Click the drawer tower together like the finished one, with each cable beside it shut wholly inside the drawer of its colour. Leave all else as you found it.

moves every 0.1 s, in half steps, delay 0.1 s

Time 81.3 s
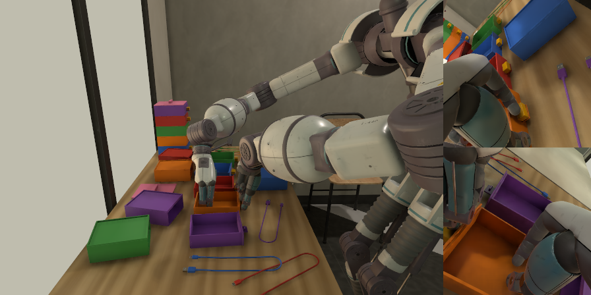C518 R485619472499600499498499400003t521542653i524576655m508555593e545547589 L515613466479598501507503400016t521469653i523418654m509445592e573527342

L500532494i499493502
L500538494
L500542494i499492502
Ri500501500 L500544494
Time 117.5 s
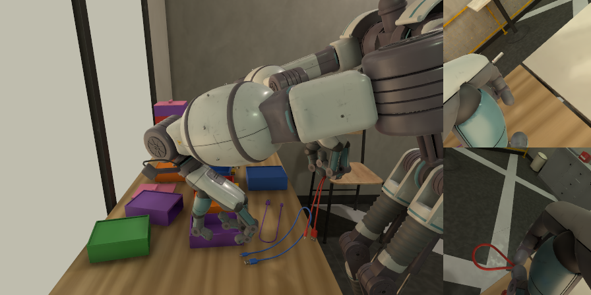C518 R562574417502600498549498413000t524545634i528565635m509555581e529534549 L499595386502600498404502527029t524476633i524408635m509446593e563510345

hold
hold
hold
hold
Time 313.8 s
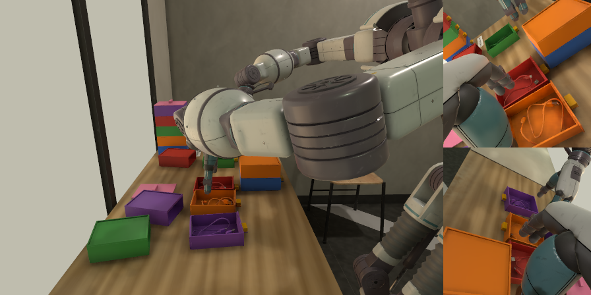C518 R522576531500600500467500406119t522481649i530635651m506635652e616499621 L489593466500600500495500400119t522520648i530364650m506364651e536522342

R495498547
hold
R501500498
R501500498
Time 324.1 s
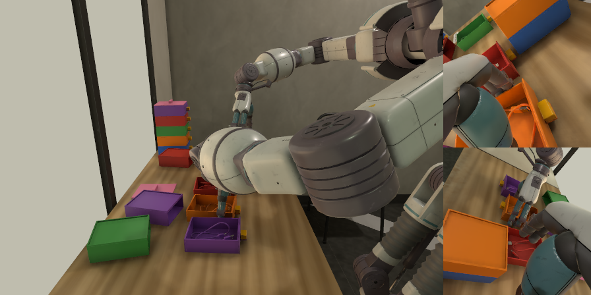C518 R521576542500600501464501407119t522481649i530635651m506635652e621499622 L498619466500600500489500401119t522518650i530372654m506380654e540535343

Lm500505500
Lm500501500
Lt499493502i499505501m500501500
L500498500t499486504i499509503m500503500
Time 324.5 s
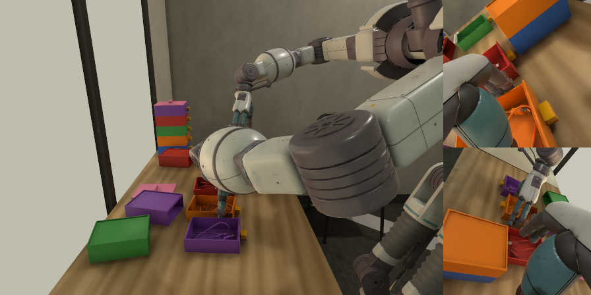C518 R521576542500600501464501407119t522481649i530635651m506635652e621499622 L498618466500600500489500401119t522518650i530372654m506384654e540535343

L500496500t500483504i499510503m500506500e496490501
Lt500487503i500507502m500508500
Lt500482505i500514501m500515499
hold
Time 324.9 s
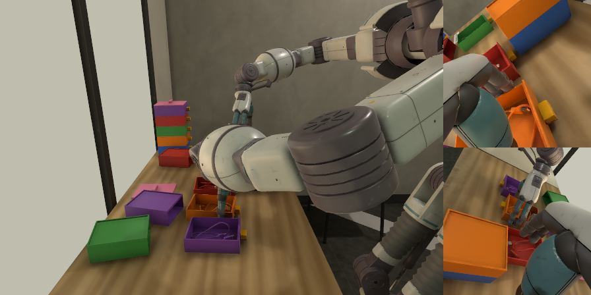C518 R521576542500600501464501407119t522481649i530635651m506635652e621499622 L498618466500600500489500401113t522513651i530377656m505383655e539533343

Lt500480505i500511500
Li500505500
hold
hold
R509504499 L500490500
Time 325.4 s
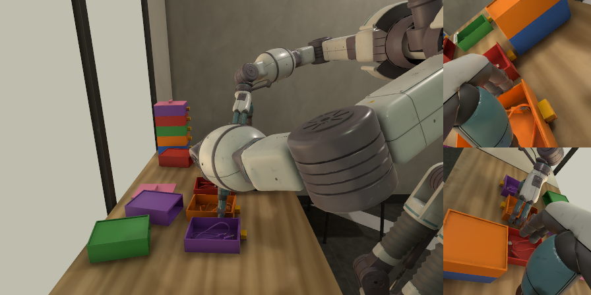C518 R521576542500600501464501407119t522481649i530635651m506635652e621499622 L498618466500600499489499401112t522515651i529382655m505383654e539533343

R523510495 L500474500
R538514494 L499448502
R546518494 L502428501
R544518494 L516420509e493458489
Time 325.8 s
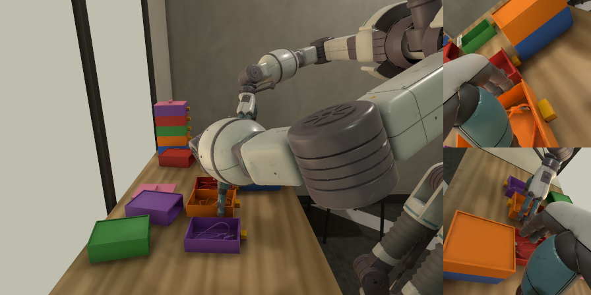C518 R526578541500600501464501407119t522481649i530635651m506635652e624499623 L498610466499600500489500401112t522515652i529382655m505383654e539531342

R538516494 L539422521e489458494
R523510495 L561434537499500497500e489466503
R511506499 L581452548499500496500e488478511
R502500501 L591460556t498480504i500506501m501515499e485482518
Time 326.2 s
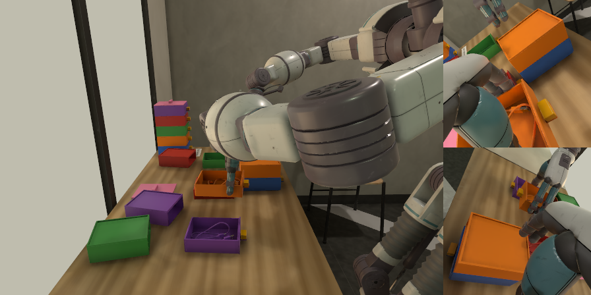C518 R533581539500600501464501407119t522481649i530635651m506635652e630498623 L508596471500600499489499401112t522515652i529382655m505383654e537523340

L593464556499500496500e484486524
L594464554e482490528
L594460554501498496500e480490534
L596462555501500496500e479492539
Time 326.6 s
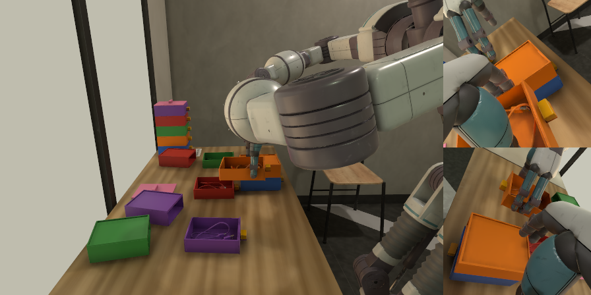C518 R533581539500600501464501407119t522481649i530635651m506635652e630498623 L528588483502600499489499401110t522513652i529382655m505383654e534520345

L596462555501500496500e479494546
L595462557499500496500e478496554
L596462555499500496500t497482504i500507501e476498559
L594462554501500496500e477498564
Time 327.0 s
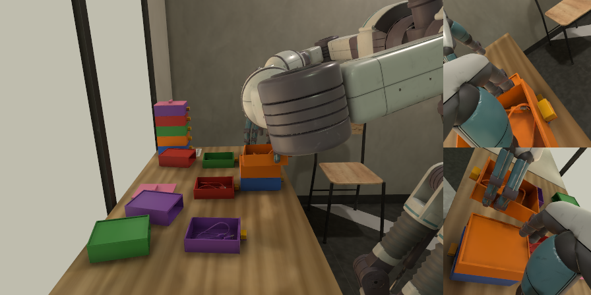C518 R533581539500600501464501407119t522481649i530635651m506635652e630498623 L548580494505600499490499401110t522513652i529382655m505383654e529518355

L594464554501500496500e477500570
L593462556501500496500e480500580
L596466555499500496500e482502587
L597478556499500496500e486512592
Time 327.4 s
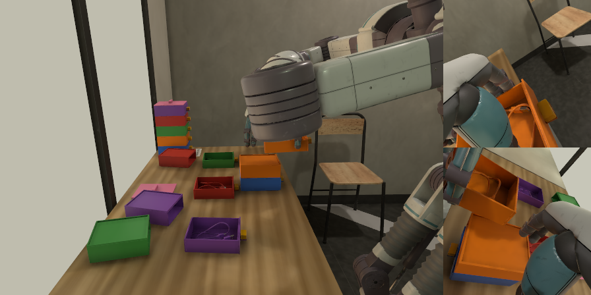C518 R533581539500600501464501407119t522481649i530635651m506635652e630498623 L567572506507600499490500400111t521514652i529382655m505383654e524518370

L596496555501500496500e491524596
L579530547501500496500
L554570533501498496500t499482504
L528598516501498496500
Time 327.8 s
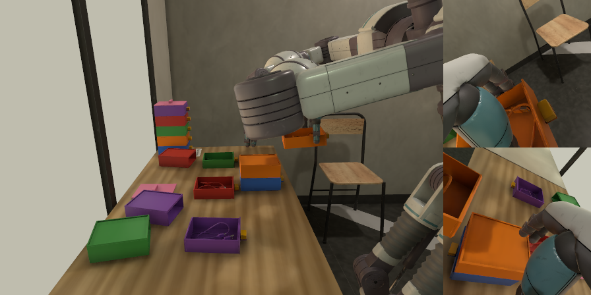C518 R533581540500600501464501407119t522481649i530635651m506635652e630498623 L586575517509600499491500400111t521514651i529382655m505383654e522523388

L511606504
L501596498501500498500e523556489
L499576497e518538489
L498546499
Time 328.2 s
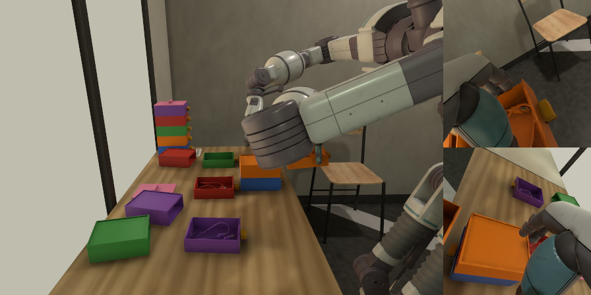C518 R533581539500600501464501407119t522481649i530635651m506635652e630498623 L588595518511599499491500400111t521514652i529382655m505383654e527538390

L500522500
hold
hold
R501504498
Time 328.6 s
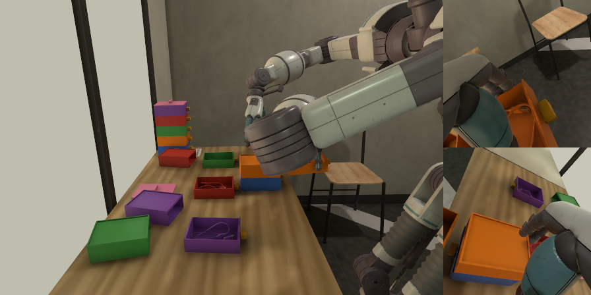C518 R533581540500600501464501407119t522481649i530635651m506635652e630498623 L588599518511599499491500400111t521514652i529382655m505383654e528541389

R506520494498502499500 L493496502499498502500
R514538490 L488494504497496501500
R514544490 L485494506497496503500
R511538493 L488494504497498503500t500483504m501516500
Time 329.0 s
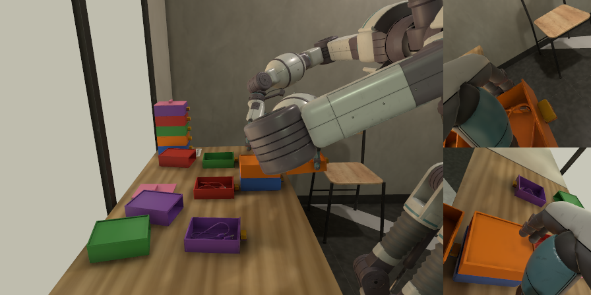C518 R535586538500600500463500407119t522481649i530635651m506635652e630499623 L586599518511599498493499400111t521514652i529382655m505383654e528540389

R506530496 L491496501
R503528497 L496498501
R501528498
R500524500
